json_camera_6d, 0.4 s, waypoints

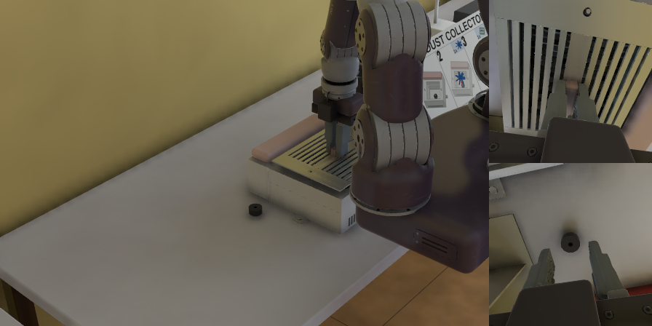R 272 -97 1836, 3 86 51, -73 -33 60, 44. L 185 -31 1627, 3 85 52, -73 -33 59, 13. Base. Camera 924, -4 -86 -51
{"right": {"position": [0.272, -0.097, 1.836], "rotation": [-0.678, 0.396, -0.619, -0.734, -0.327, 0.595], "gripper": 0.044}, "left": {"position": [0.185, -0.031, 1.627], "rotation": [-0.680, 0.398, -0.616, -0.733, -0.333, 0.593], "gripper": 0.013}, "base": [0.000, 0.000, 0.000]}

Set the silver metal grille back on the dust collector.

{"right": {"position": [0.274, -0.097, 1.836], "rotation": [-0.678, 0.394, -0.620, -0.734, -0.327, 0.595], "gripper": 0.044}, "left": {"position": [0.185, -0.034, 1.631], "rotation": [-0.681, 0.400, -0.614, -0.731, -0.327, 0.598], "gripper": 0.000}, "base": [0.000, 0.000, 0.000]}
